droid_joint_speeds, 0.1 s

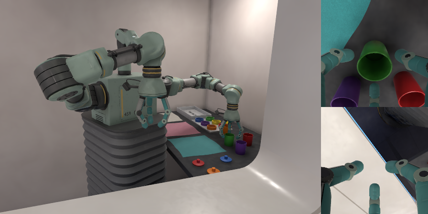R joints 111 34 -77 116 -111 130 130, 382 -131 1170, 0 0 -100, 0 100 0, 39, tips 0 -28 146, 24 14 146, -24 14 146. L joints 71 95 -78 117 -123 100 118, 308 507 943, 0 0 -100, -58 81 0, 71, tips 0 43 146, 38 -22 146, -38 -22 146. Torso joints 386. Base. Camera 919 -583 1396, -72 65 -24, 67 74 1

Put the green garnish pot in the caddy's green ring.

[0.00, 0.00, 0.00, 0.00, 0.00, 0.00, 0.00, 0.72, 0.000, 0.000, 0.000, 0.000, 0.000, 0.000, 0.000, 0.000, 0.000, -0.03, -0.01, -0.01, 0.00, 0.00, -0.05, 0.03, 0.50, 0.000, 0.000, 0.000, 0.000, 0.000, 0.000, 0.000, 0.000, 0.000, 0.000, 0.000, 0.000, 0.00]
